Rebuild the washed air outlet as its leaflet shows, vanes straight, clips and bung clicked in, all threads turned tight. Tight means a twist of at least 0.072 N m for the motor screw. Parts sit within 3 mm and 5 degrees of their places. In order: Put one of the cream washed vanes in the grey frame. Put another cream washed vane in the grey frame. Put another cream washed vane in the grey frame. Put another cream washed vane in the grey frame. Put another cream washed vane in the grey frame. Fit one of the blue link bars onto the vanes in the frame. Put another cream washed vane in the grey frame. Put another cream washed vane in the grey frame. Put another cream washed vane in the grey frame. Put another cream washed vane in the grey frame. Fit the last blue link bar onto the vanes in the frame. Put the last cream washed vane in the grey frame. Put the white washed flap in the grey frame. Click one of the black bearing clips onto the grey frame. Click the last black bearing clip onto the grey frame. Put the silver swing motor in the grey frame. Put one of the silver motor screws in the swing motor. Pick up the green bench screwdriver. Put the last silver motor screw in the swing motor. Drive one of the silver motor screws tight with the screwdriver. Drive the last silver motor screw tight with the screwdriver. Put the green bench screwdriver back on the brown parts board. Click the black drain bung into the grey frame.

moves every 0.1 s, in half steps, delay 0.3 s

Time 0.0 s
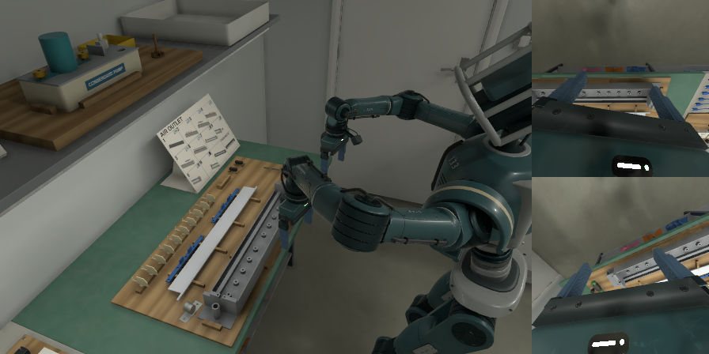C535 R551685525500600500441500419110e617645558 L516687448499600500442500419110e538614378

hold
B503501501
B510504504
B519508508
B529512512
B538516515
B545520518
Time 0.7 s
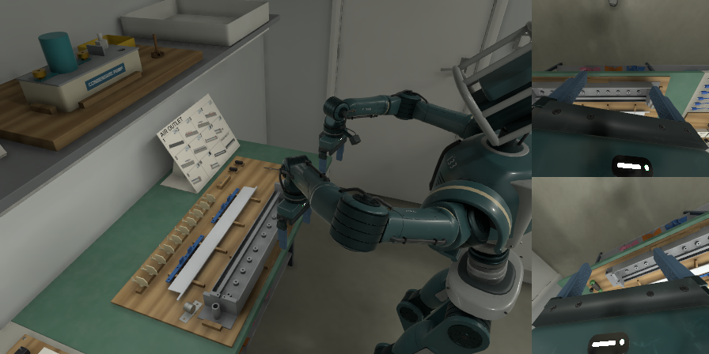C535 R548684525499600500442500419110e615645559 L513686447499600500443500418110e536614378

B551522521
B556524523
B560526524
B562527525
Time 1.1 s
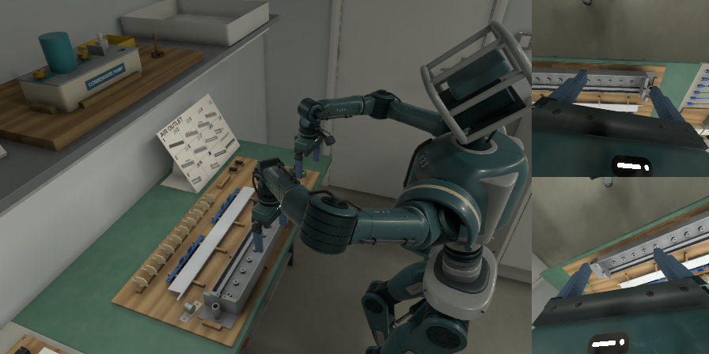C535 R526685525500600500446500416110e594645561 L495686445499600500447500415110e523614376

B562527526
B561527525
B559526524
B555524522
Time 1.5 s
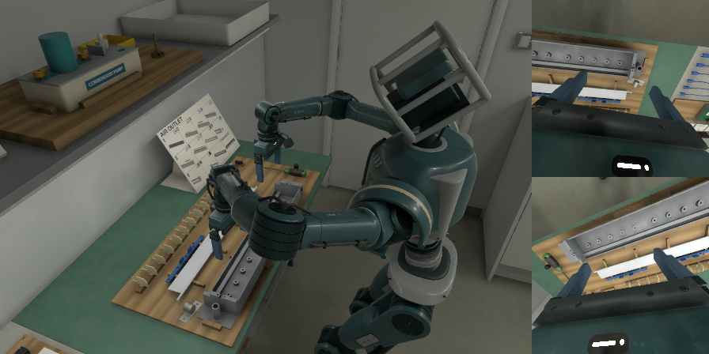C535 R493685521500600500452500412110e559645562 L468687439499600500453500412110e502614373

B549521520
B542518517
B534515515
B526511511
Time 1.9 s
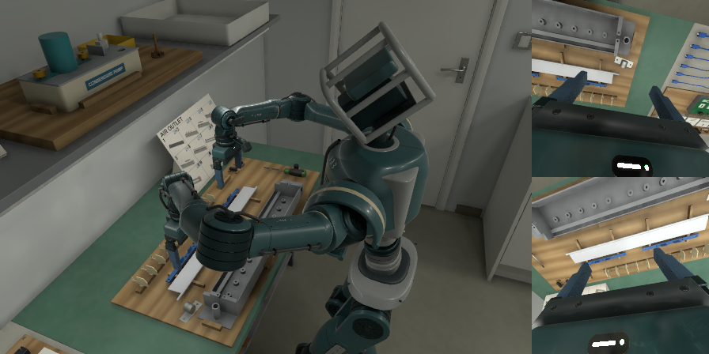C535 R461685515500600500459500409110e523645561 L442687432500600500459500409110e480614368

B517507507
hold
hold
hold
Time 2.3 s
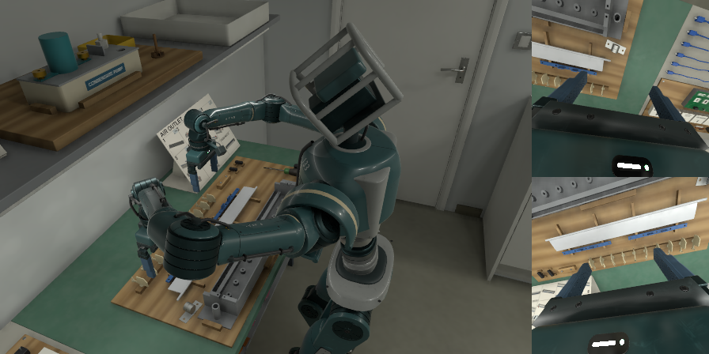C535 R443685511500600500463500407110e500645559 L427687427500600500463500407110e466614364

hold
hold
hold
hold
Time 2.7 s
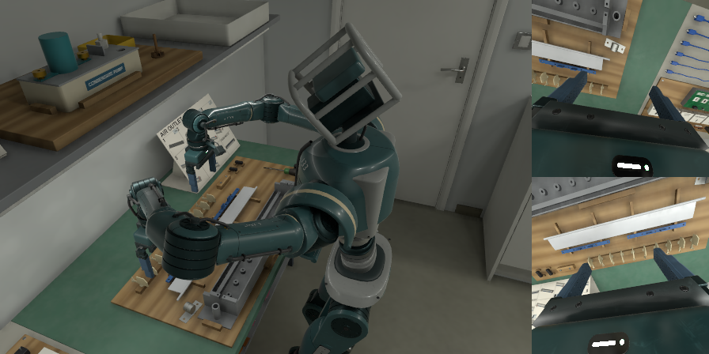C535 R444684511500600500463500407110e500645559 L428686427499600500463500407110e466614364

hold
R500510500e500510500 L500510500e500510500
R500526500e500526500 L500526500e500526500
R500540500e500540500 L500540500e500540500
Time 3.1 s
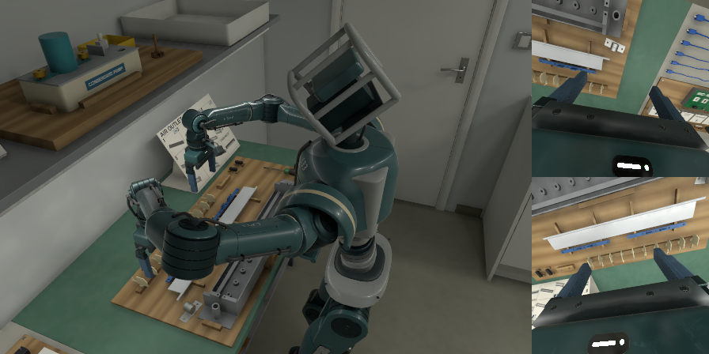C535 R443685511500600500463500407110e500645559 L428687427499600500463500407110e466614364

R500544500e500544500 L500544500e500544500
R500540500e500542500 L500540500e500542500
R500528500e500530500 L500528500e500532500
L500512500
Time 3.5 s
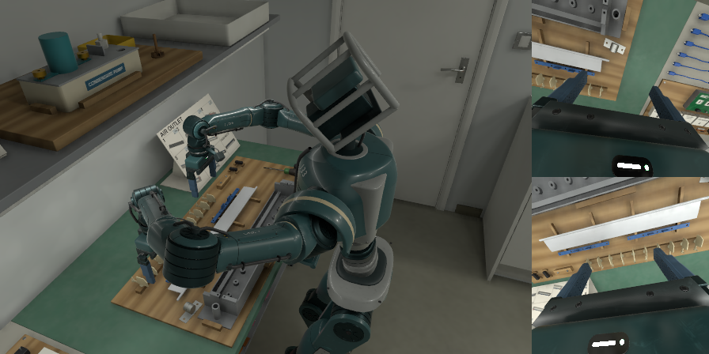C535 R443691511500600500463500407110e500650559 L427693427499600500463500407110e466619364

hold
hold
hold
hold
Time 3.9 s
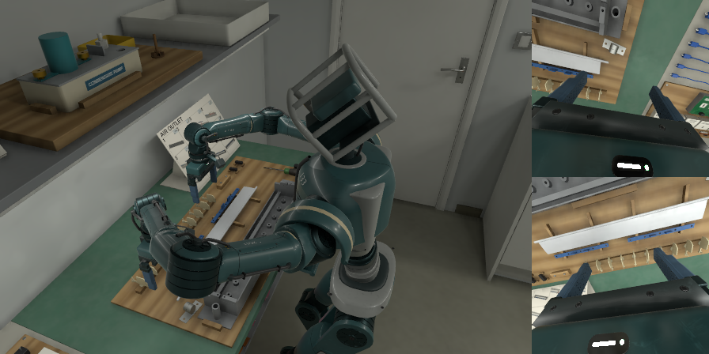C535 R443696511500600500463500407110e500656559 L427698427499600500463500407110e466625364

R496506499500500500460 L516508482500500500460
R493512500500500500460 L534514460500500500460
R490516500500500500460 L552522434500500500460
R487518501500500500460 L565526419500500500460
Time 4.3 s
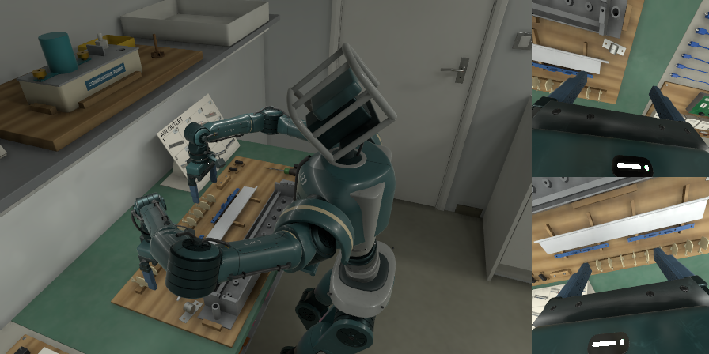C535 R443696511500600500463500407108e499656558 L429698426499600500463500407104e467626363

R484522501500500500460 L570528420500500500460
R482524502500500500460 L564526425500500500460
R480528500500500500460 L559528431498502499460
R477532501500500500460 L558532433498502499460e584668465
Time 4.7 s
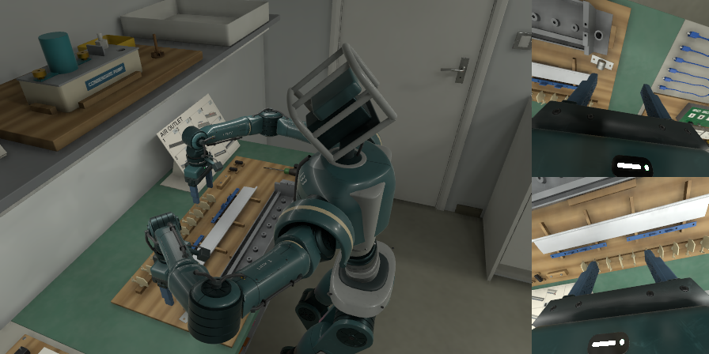C535 R441699511500600500463500407077e499657558 L440703412499600501463500407072e476634350

R474536501500500500464 L544536443498500499468e575624485
R473538500 L510538475
R474538501 L474536516
R475534504 L453530542
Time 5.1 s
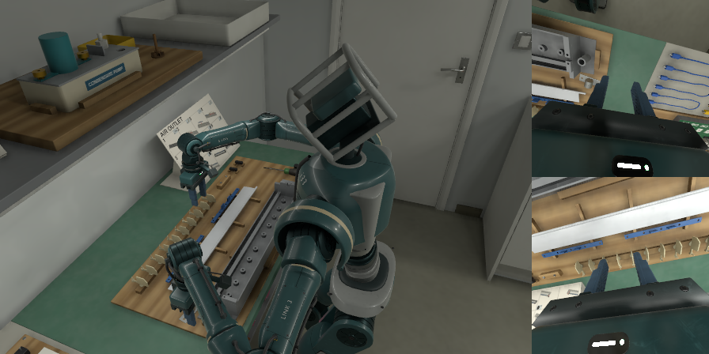C535 R436706511500600500462500407041e497660555 L452709397499600501463501407036e493667337

R477528501 L443522552
R478528499 L435518559e399348568
R476534500 L424522571e395382595
R473538503 L418526584501500498500e396424610
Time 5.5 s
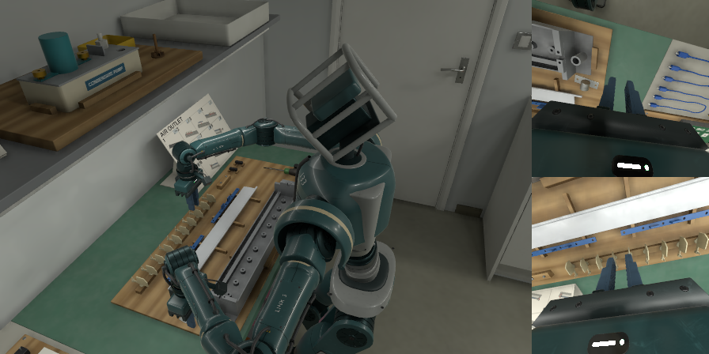C535 R430714512500600500463500407018e495663550 L445717403499600500463500407018e485652340

R472538502 L414524589
R473536500 L414524589e419472619
R473536500 L414526589e431486620
R476532503 L412526589e440510615
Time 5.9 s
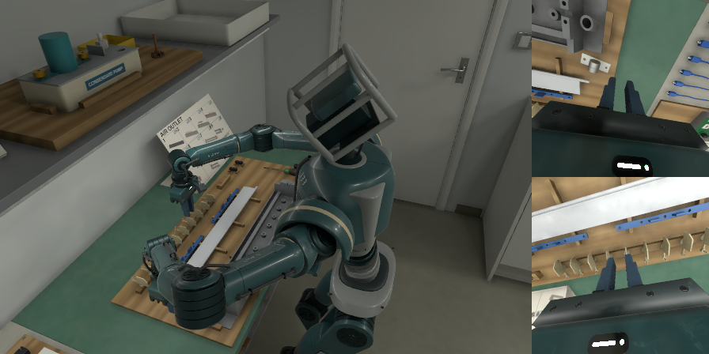C535 R425721512501600500463500407018e493666546 L430721417500600499463499407018e468635356

R480528500 L413526590e450522614
R486520500 L436520569e467512597
R493510500 L467508536e487500552
L490500510
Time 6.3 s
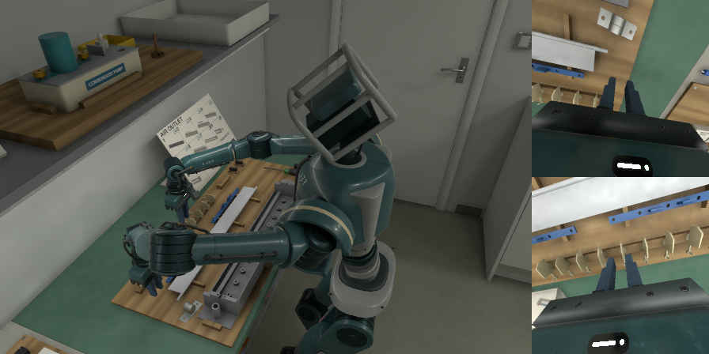C535 R420728512501600500463500407018e491668538 L412727435501600499463500407018e452633382

hold
hold
hold
L517482493
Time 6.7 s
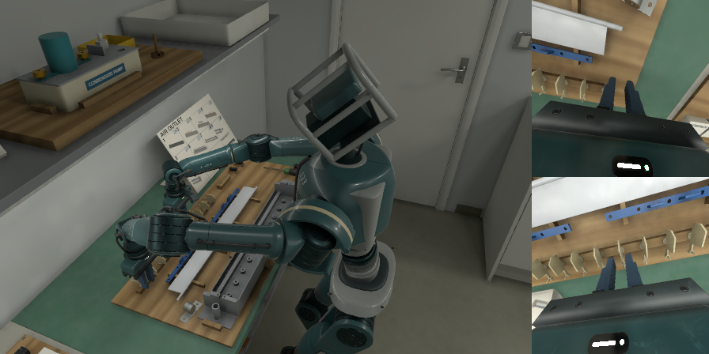C535 R419730512500600500463500407018e490669535 L405729442500600500463500407018e448634395

R500500500 L536466477
L554462448
L564468421
L567474403
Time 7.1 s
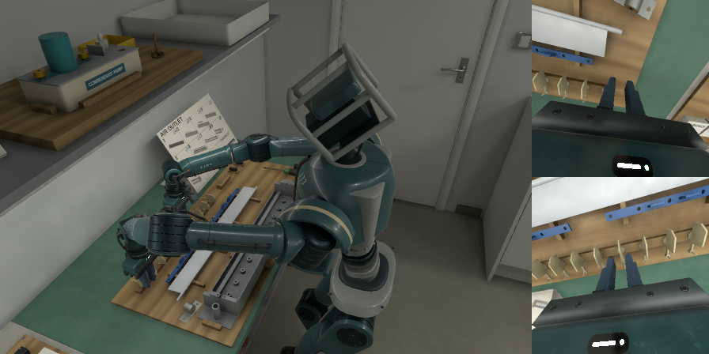C535 R419730512500600500463500407018e490669535 L408726441500600500463500407018e449633393

L567478396
L570480392
L566482397
L553486420
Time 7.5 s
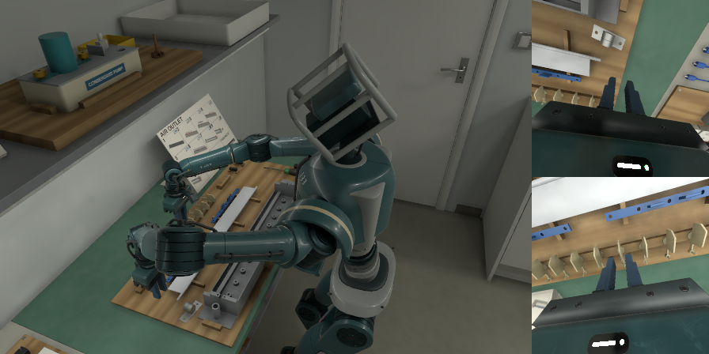C535 R419730512500600500463500407018e490669535 L421719424499600500463500407018e458625375

L536492442
L529492452498500499500
L528492454
L528492454e550524464
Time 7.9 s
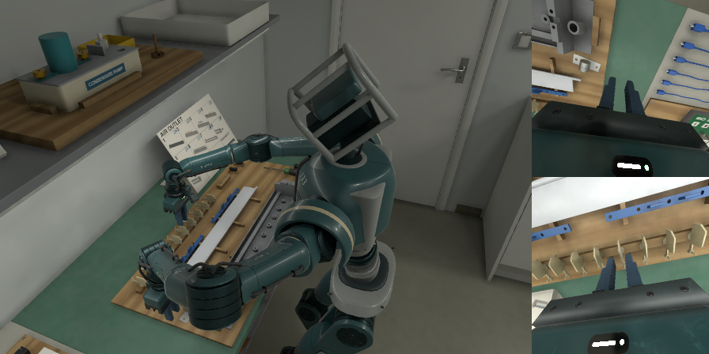C535 R419730512500600500463500407018e490669535 L434716405499600501463501407018e475629352

L531492451e550478482
L533490447e553444494
L535490444
L533492447
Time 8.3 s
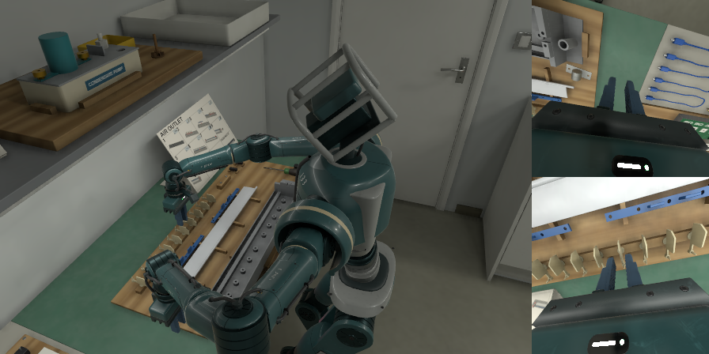C535 R419730512500600500463500407018e490669535 L440714395499600501463501407018e486637342

L527492455
L515494472
L507498487
hold
